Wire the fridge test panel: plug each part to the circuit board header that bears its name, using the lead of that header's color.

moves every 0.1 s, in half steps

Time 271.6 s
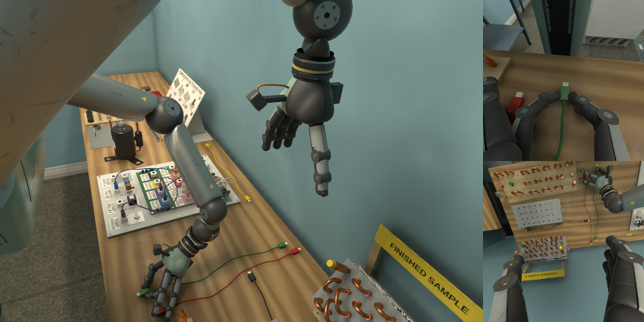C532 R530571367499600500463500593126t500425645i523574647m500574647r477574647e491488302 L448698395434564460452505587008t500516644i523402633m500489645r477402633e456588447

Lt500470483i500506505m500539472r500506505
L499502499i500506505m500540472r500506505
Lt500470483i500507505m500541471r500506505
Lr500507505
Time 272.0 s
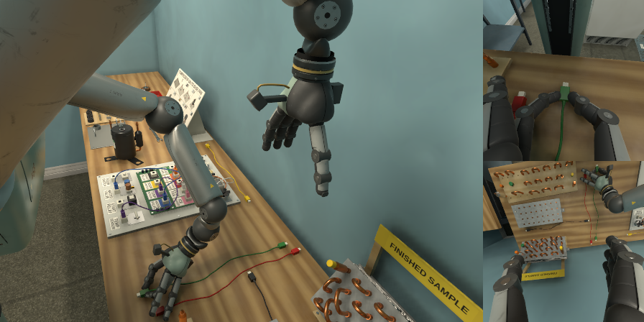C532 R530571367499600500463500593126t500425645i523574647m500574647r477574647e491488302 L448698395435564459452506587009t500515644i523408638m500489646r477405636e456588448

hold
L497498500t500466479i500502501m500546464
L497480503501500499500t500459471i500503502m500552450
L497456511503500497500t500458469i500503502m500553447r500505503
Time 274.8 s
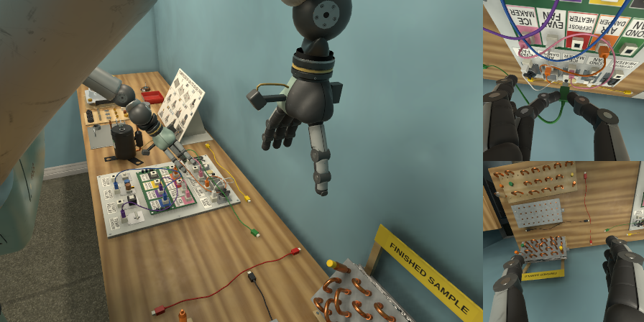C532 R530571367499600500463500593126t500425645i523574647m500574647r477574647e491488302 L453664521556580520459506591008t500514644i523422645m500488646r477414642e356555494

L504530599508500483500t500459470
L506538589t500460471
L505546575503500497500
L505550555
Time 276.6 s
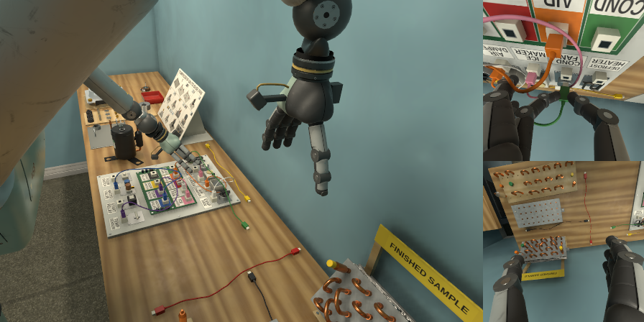C532 R530571367499600500463500593126t500425645i523574647m500574647r477574647e491488301 L455679543560577523459506591009t500515644i523423646m500488646r477419644e374563498

hold
hold
hold
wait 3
L500504500496502507500
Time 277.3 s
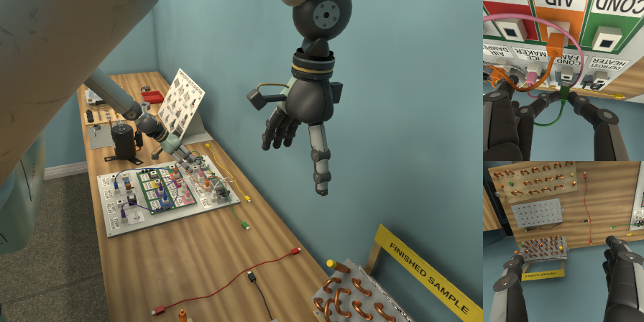C532 R530571367499600500463500593126t500425645i523574647m500574647r477574647e491488301 L455679543560577523459506591009t500515644i523423646m500488646r477419644e374563498

L503514503492506514500
L511516505492508517500
L517516508493506516500
L521508510
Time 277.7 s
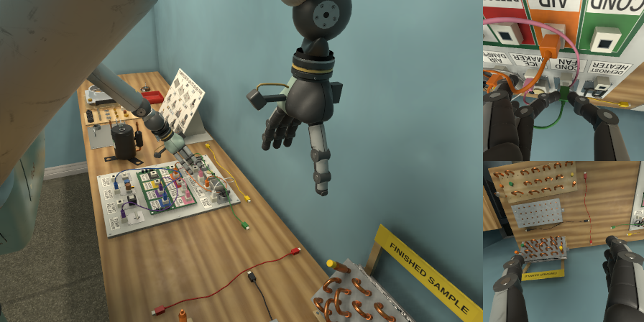C532 R530571367499600500463500593126t500425645i523574647m500574647r477574647e491488301 L457683544552584515462507592009t500515644i523423645m500488646r477419644e381565498

L520500508
L510498501499500501500
L501498499
L499500499
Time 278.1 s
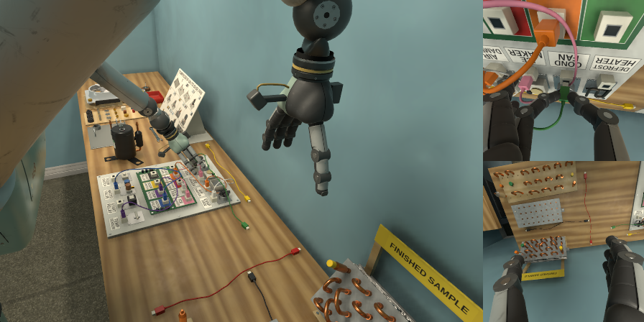C532 R530571367499600500463500593126t500425645i523574647m500574647r477574647e491488301 L460684545551585514462507592009t500515644i523423645m500488646r477419644e385566498

L499504499
L500506497
L500506497
L500506497501500496500
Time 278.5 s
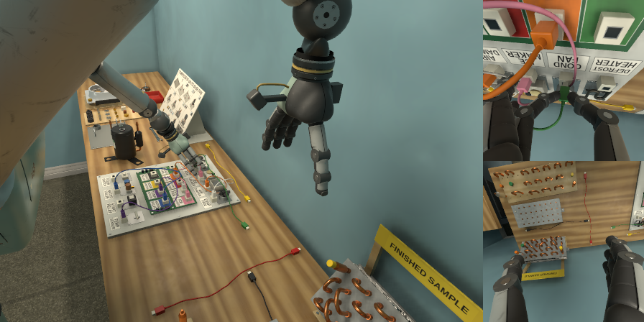C532 R530571367499600500463500593126t500425645i523574647m500574647r477574647e491488301 L460685546551585514462507592009t500515644i523423645m500488646r477419644e386567498

L496510496501500493500t500474486i500499500m500538475r500501500
L493514496503500489500t500470483m500543469
L491516497503500486500t500467479m500547462r500501500
L491520497500500489500t500463476m500550456r500502501
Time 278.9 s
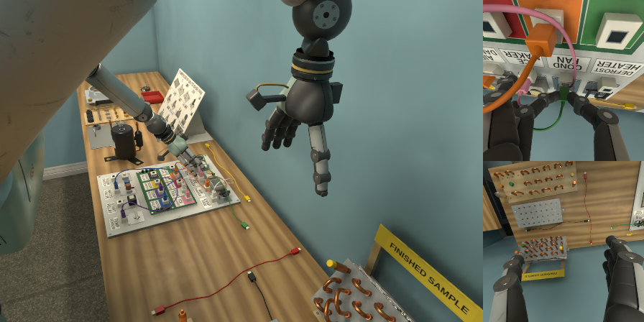C532 R530571367499600500463500593126t500425645i523574647m500574647r477574647e491488302 L460686546558580516463509592008t500514644i523422645m500488646r477420644e384569497

L494520497496500493500t500461472m500553449
L496520499497500497500t500460470m500555445
L497522497
Lt500461471m500555446
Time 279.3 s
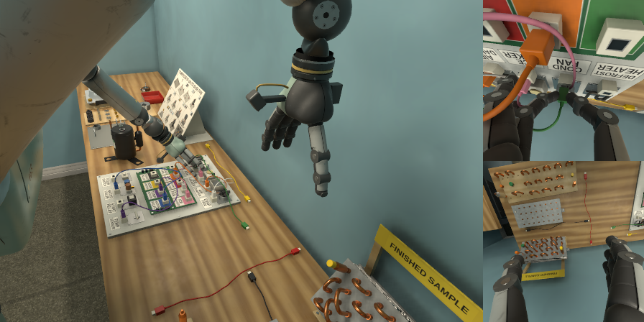C532 R530571367499600500463500593126t500425645i523574647m500574647r477574647e491488302 L460687546562577515463511592008t500512642i523422645m500487646r477421645e384572497

hold
hold
hold
hold
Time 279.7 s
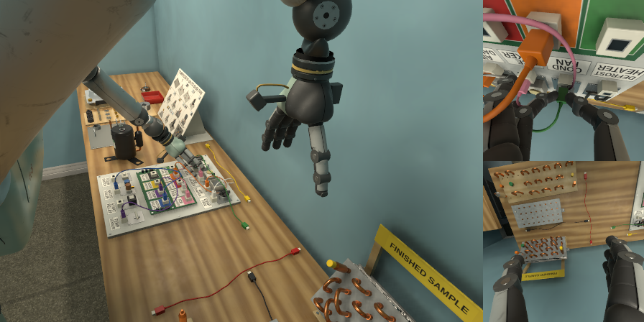C532 R530571367499600500463500593126t500425645i523574647m500574647r477574647e491488302 L460687546562577515463512592007t500511641i523422645m500486646r477421645e384572497

L497522497
L497524497
L497524494t500464474m500557445
hold
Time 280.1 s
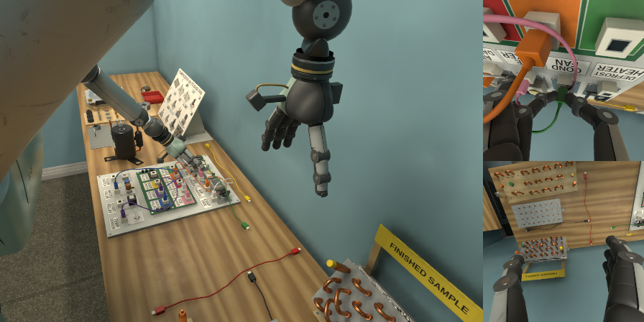C532 R530571367499600500463500593126t500425645i523574647m500574647r477574647e491488302 L460687546562577515463512592007t500510640i523422645m500485646r477421645e384573496

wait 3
L497526494
L497528494
hold
hold
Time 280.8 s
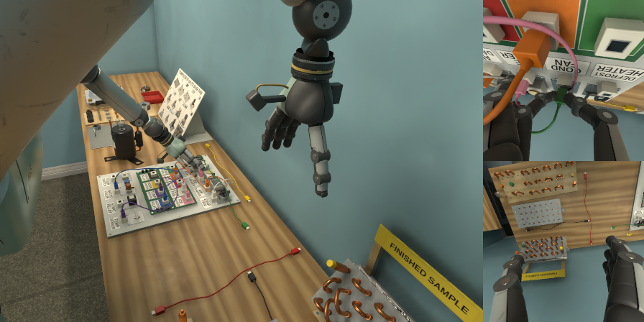C532 R529571366499600500463500593126t500425645i523574647m500574647r477574647e491488302 L460687546562577515463512592007t500509640i523422645m500484646r477421645e385573496

hold
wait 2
L497528492
L497530492
Lt500467477m500559444
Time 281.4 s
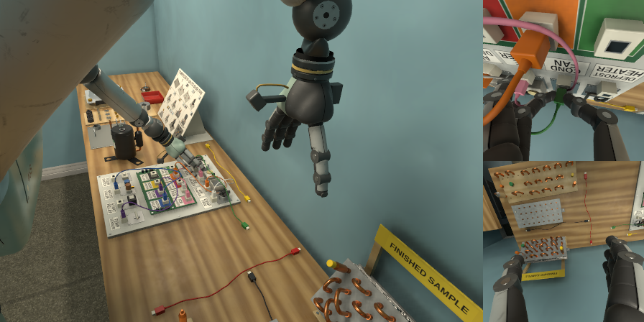C532 R530571367499600500463500593126t500425645i523574647m500574647r477574647e491488302 L460688546562577515463512592007t500508639i523422645m500483647r477421645e385573496

hold
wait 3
L497522492
L497514492500500503500
L494510492500498494500
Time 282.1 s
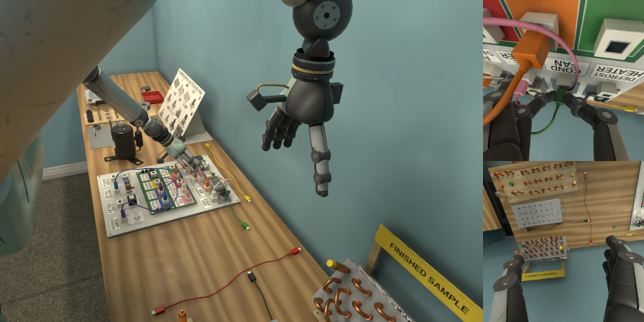C532 R530571367499600500463500593126t500425645i523574647m500574647r477574647e491488302 L460688546563577515464512592007t500508639i523422645m500483647r477421645e384573496

L491506492501498487500
L490504493501498490500
L491504492501500496500
L493512493
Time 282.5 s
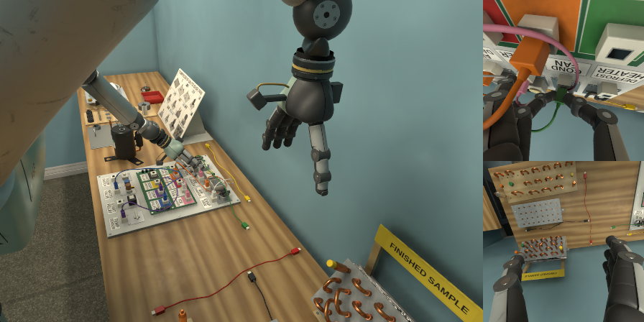C532 R530571367499600500463500593126t500425645i523574647m500574647r477574647e490488302 L459688546568572516464514592007t500508640i523422645m500483647r477421645e382574496

L494520494497500500500
L494528494
L496534493
L494534492
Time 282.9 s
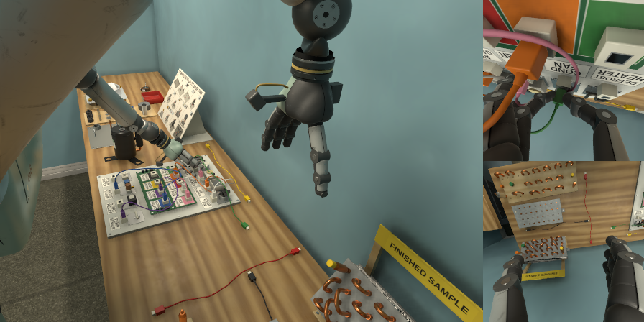C532 R529570366499600500463499593126t500425645i523574647m500574647r477574647e491488302 L459688546569571515464515592007t500507639i523422645m500482647r477421645e384577495

hold
hold
hold
hold
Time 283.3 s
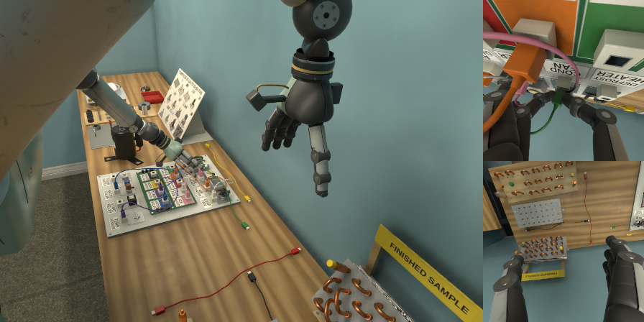C532 R530571367499600500463500593126t500425645i523574647m500574647r477574647e491488302 L459689546569571515465515592007t500506639i523422645m500481647r477420644e384577495

L494512492500498506500
L496496490503498506500
L496494493
hold
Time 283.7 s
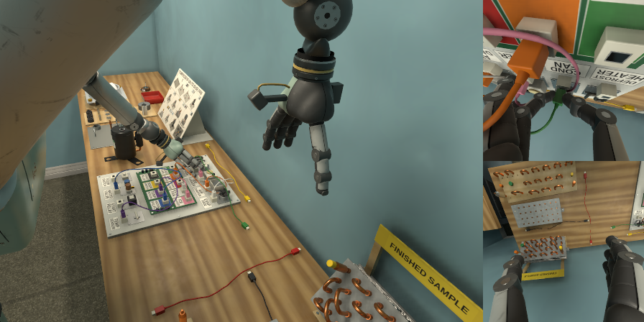C532 R530571368499600500463500593126t500425645i523574647m500574647r477574647e491488302 L459688546567572516464514592007t500507639i523422645m500482647r477420645e382575496

hold
L496496493
hold
hold
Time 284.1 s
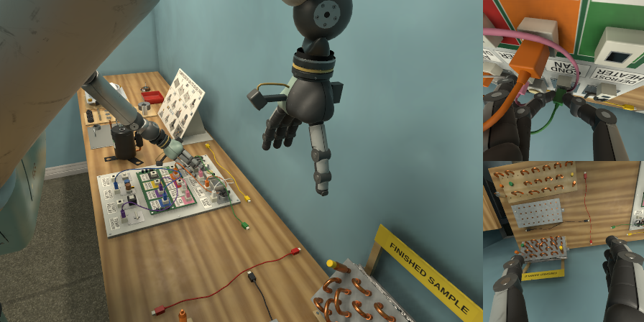C532 R530571367499600500463500593126t500425645i523574647m500574647r477574647e490488301 L459688546567572516463514592007t500507640i523422645m500482647r477421645e382574496

L497496497
L497496500
L497494500
L497492500
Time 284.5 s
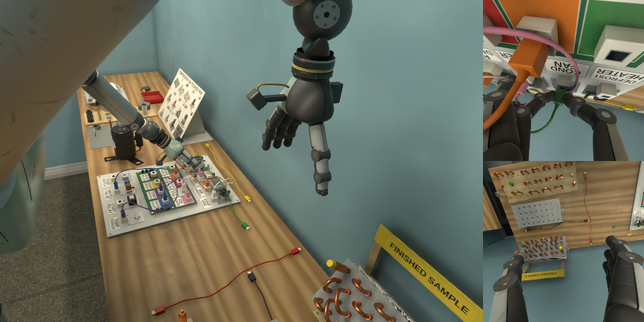C532 R530571367499600500463500593126t500425645i523574647m500574647r477574647e490488301 L459688546567573516464514592007t500507640i523422645m500482647r477421645e382574496

L497492500500500500500
hold
hold
hold
hold
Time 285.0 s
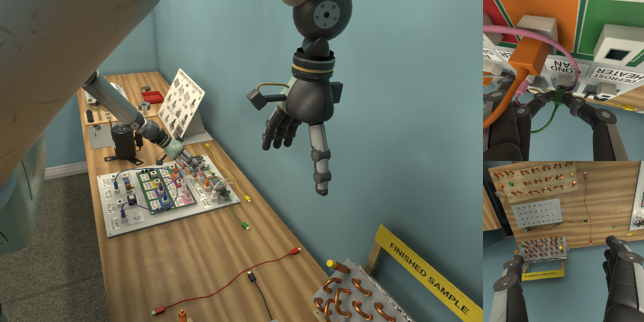C532 R530571367499600500463500593126t500425645i523574647m500574647r477574647e490488301 L459688546567573515464514592007t500507640i523422645m500482647r477421645e382574496

L499496501499504499500
L497498503497510497500
L496500504496512496500
L496502504494512497500
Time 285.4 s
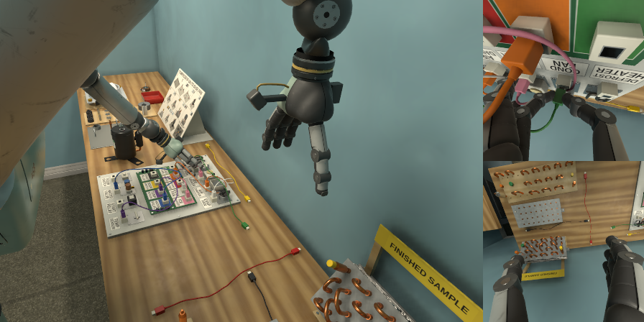C532 R530571367499600500463500593126t500425645i523574647m500574647r477574647e491488301 L459688547568572511468516594007t500506639i523422645m500482647r477421645e384577495

L496504501496508499500
L496506501
L497510500
L497510500
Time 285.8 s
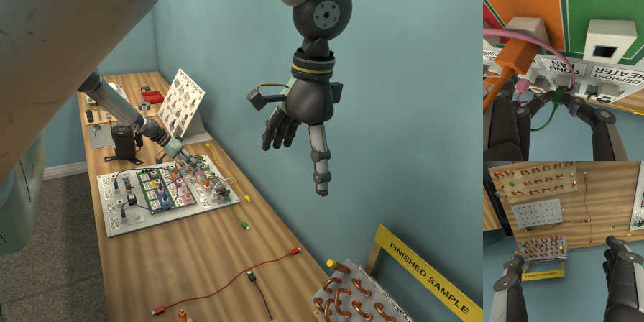C532 R530571367499600500463500593126t500425645i523574647m500574647r477574647e491488302 L459688547570571506473519594007t500505639i523422645m500481647r477421645e385579494

L497510500
hold
hold
Lt500471479m500562442
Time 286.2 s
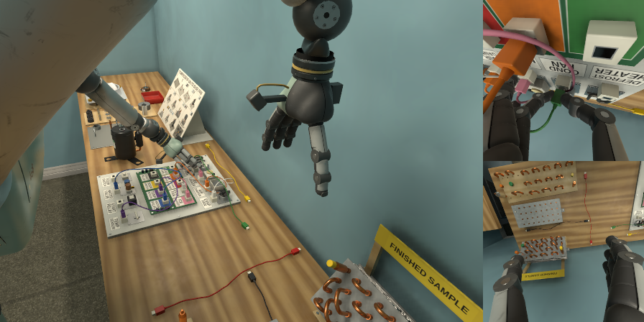C532 R530571367499600500463500593126t500425645i523574647m500574647r477574647e491488302 L459688547570571506473519594006t500504638i523422645m500480647r477421645e385580494

hold
hold
L497492500501500501500t500475483m500560450
L499476499t500479487m500556458
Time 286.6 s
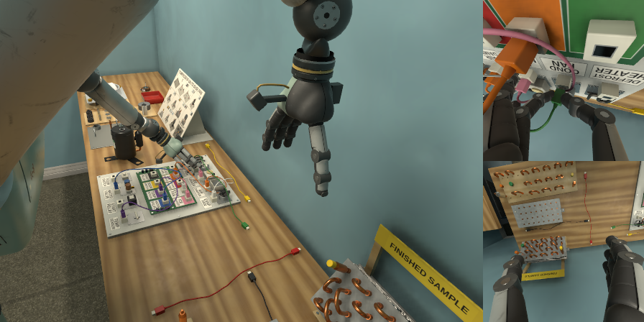C532 R530571367499600500463500593126t500425645i523574647m500574647r477574647e491488302 L459688547570571505473519594006t500504639i523422645m500480647r477421645e385579494

L499466501t500481489m500553463
L499466499t500483491i500501500m500550468r500502500e493470507
L500476494t500487494i500503501m500543476r500503501e501482504
L500482494t500492497i500505502m500535483r500506502
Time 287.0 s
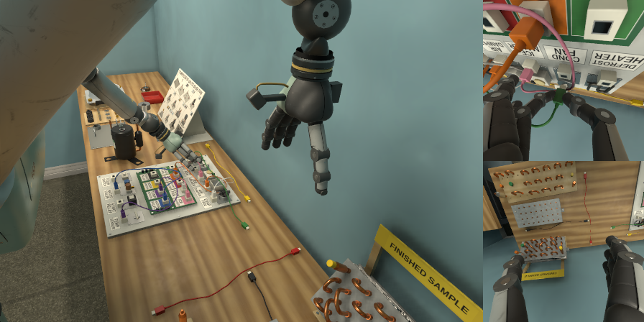C532 R530570367499600500463500593126t500425645i523574647m500574647r477574647e491488301 L459682548570571506473519594008t500507641i523424646m500482648r477424646e382573496

Lt500496499m500526489
L500494497i500501500m500525489r500501501
Lt500492497i500498499m500522491r500498499
Lm500521491r500497499
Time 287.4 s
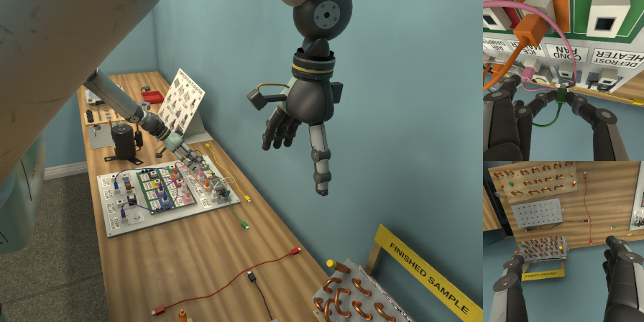C532 R530571367499600500463500593126t500425645i523574647m500574647r477574647e491488301 L459681547570571506473519594010t500511643i523425646m500483648r477426646e382572496

Lt500490496i500497499r500497499
Lm500520492
hold
hold
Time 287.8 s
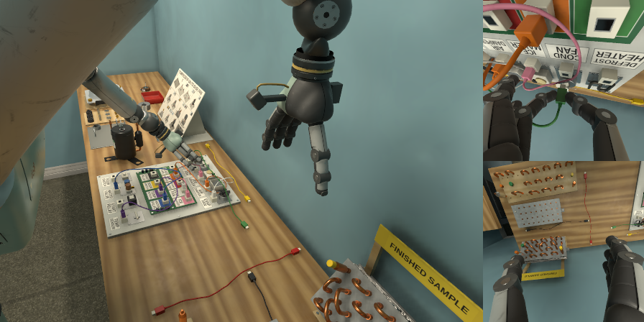C532 R530571367499600500463500593126t500425645i523574647m500574647r477574647e491488301 L459681547570571506473519595010t500511643i523423646m500483648r477423646e382572497

L498476490499502504500
L497456475497502511500t500491496m500519492
L495448453495500520500t500490495i500499499m500520491
L492454428491500533500m500520492
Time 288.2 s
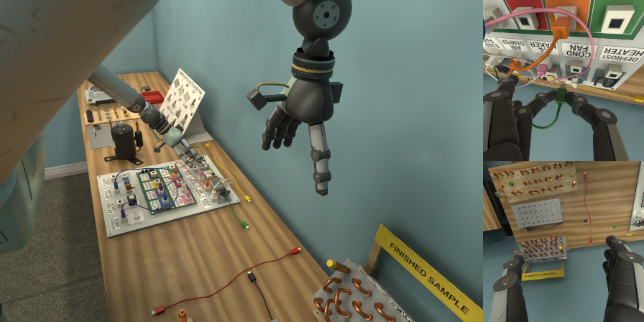C532 R530571368499600500463500593126t500425645i523574647m500574647r477574647e491488301 L458675543564577504472518594010t500511643i523423646m500483648r477423646e376563498

L490460410489502540500t500487494m500524490r500499499
L489468397486502543500t500485493m500528487
L489476394485502544500t500483491m500532484
L489482394487502545500t500481490m500534482
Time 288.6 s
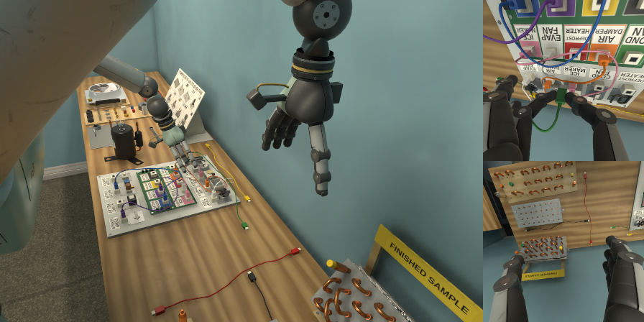C532 R530571367499600500463500593126t500425645i523574647m500574647r477574647e491488302 L456669522538592496467518593009t500511643i523422645m500483648r477422645e373556498

L487488393487500545500t500479489m500537480
L486490394486498543500t500480489m500536480
L486494391486498540500
L486498391486498540500t500481490m500536481
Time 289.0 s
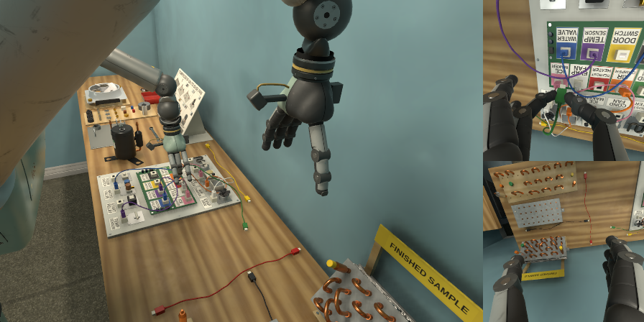C532 R530571367499600500463500593126t500425645i523574647m500574647r477574647e491488302 L452667496506599486461516591009t500510642i523422645m500483648r477422645e384555499

L486504391486498540500
L488506391485498538500
L487508393485498538500t500483491m500533483r500501501
L487510393486498537500e599512479
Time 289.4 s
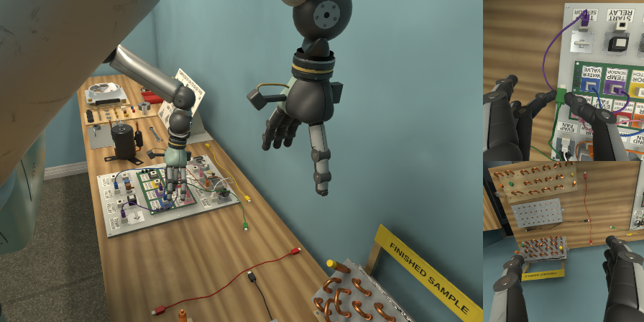C532 R530571367499600500463500593126t500425645i523574647m500574647r477574647e491488302 L449668476482596477456513589009t500510642i523422645m500483648r477422645e401557498

L486512391485498536500i500501501m500532484e599514473
L486514394486496534500t500486493m500527488
L484520396486496531500t500484492m500530486
L484524396486496531500t500489495m500523491r500501500
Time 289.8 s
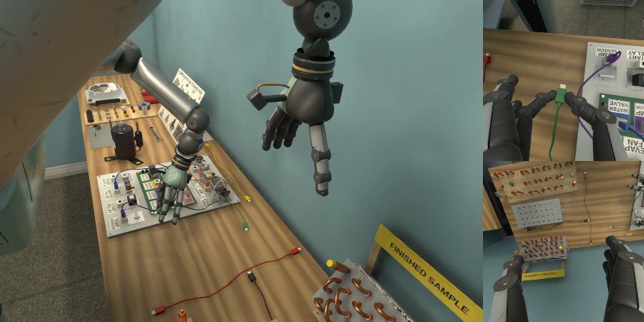C532 R530571367499600500463500593126t500425645i523574647m500574647r477574647e490488302 L446672451457584466450510586009t500510642i523423646m500483648r477423646e420562492

L484528398486496528500t500491496i500501500m500519493
L487534398489496526500t500493497m500516494
L486540403493496518500r500499500
L486546408496496510500i500499500m500516494e533548460
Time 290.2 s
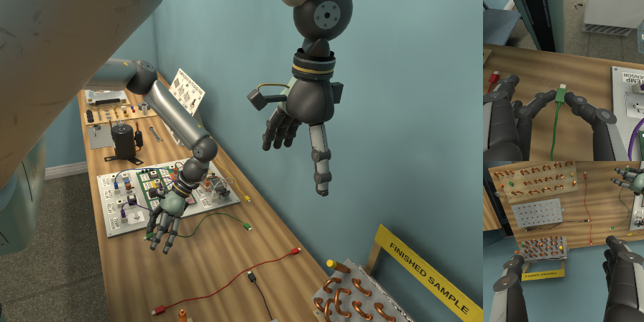C532 R530571367499600500463500593126t500425645i523574647m500574647r477574647e490488302 L443681429445573459446507584010t500510643i523424646m500482649r477423646e432574482

L486552422
L489554442500498500500t500492496m500517493
L494550466t500490495m500520492r500500499
L498542484t500493497m500515494
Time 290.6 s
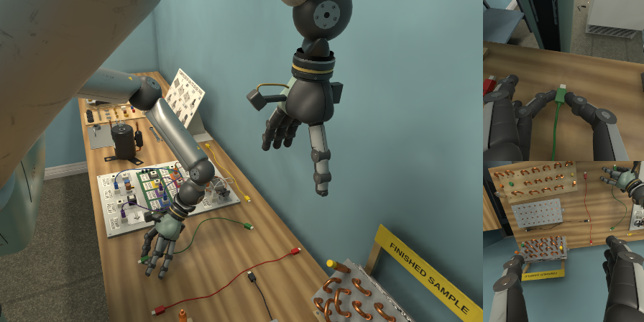C532 R530571367499600500463500593126t500425645i523574647m500574647r477574647e490488301 L441691419445572458445506583010t500510642i523423646m500482648r477423646e436584475

L497530494
L497522497
L497516500m500516494
L497510500
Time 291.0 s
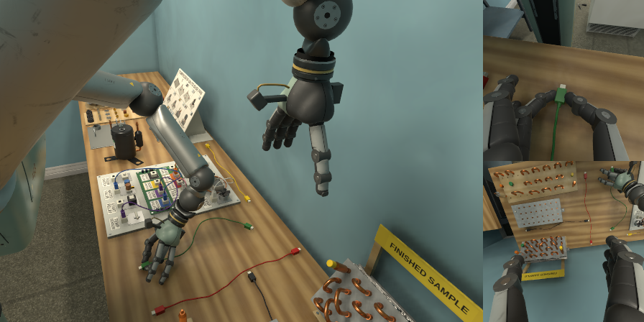C532 R530571367499600500463500593126t500425645i523574647m500574647r477574647e490488302 L441696418445572458445507583010t500510642i523423646m500482648r477422644e437587472

L499506499t500491496m500518493
L499506499t500489495i500499499m500521492
Lt500487494m500524490r500501501
Lt500485492m500527488
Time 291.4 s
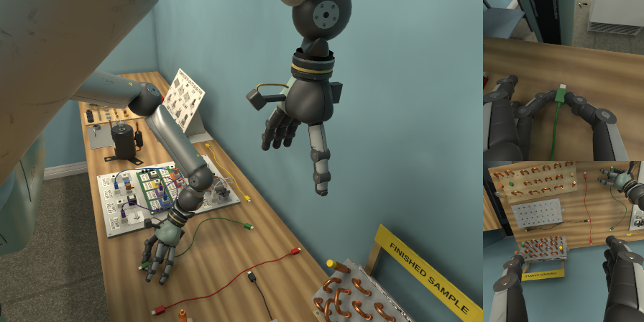C532 R530571367499600500463500593126t500425645i523574647m500574647r477574647e490488302 L441697419446572457445509583009t500510642i523422645m500483648r477421644e436587472

Lt500484491m500530486
Lt500483491m500532485
hold
Lt500487493m500526488
Lt500495498m500510497r500501500
Lt500501500m500499500r500500499
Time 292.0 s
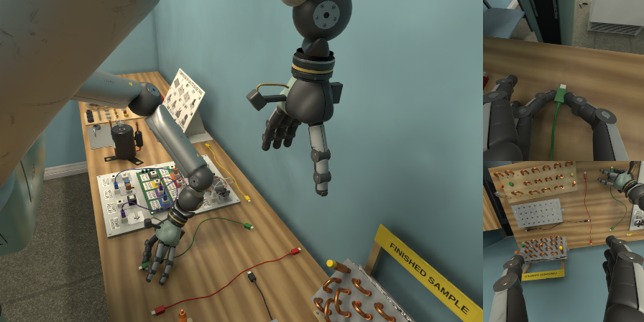C532 R530571367499600500463500593126t500425645i523574647m500574647r477574647e490488302 L441697419446572457445509583009t500509642i523422645m500482649r477421644e436587473

Lr500500501
Lt500501500r500500501
Lt500501500m500500499r500501501
Lt500503500m500499499r500501500
